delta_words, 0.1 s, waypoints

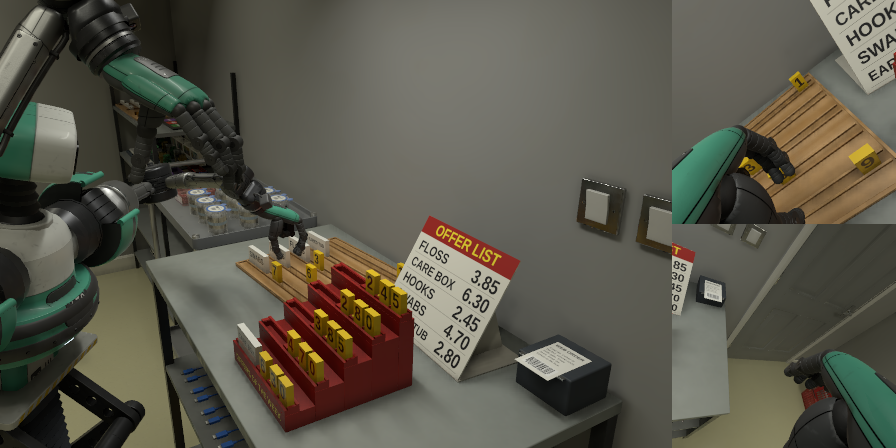R -174 161 621, 0 100 0, 99 0 -11, 96, tips 15 -12 123, 21 106 124, 4 106 125, -13 107 122, -28 104 102. L -122 520 1252, 3 100 2, -85 3 -53, 32, tips 14 -23 125, 23 -70 126, 6 -70 126, -10 -41 66, -21 -39 59. Base. Camera 660, 0 34 94, 100 1 0

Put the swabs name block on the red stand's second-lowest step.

R right 0 tipaway 0 L left 41 down 20 away 93 tipaway 0 open 1t500501500i500499500m500500500r500500499l500500500 B500500500
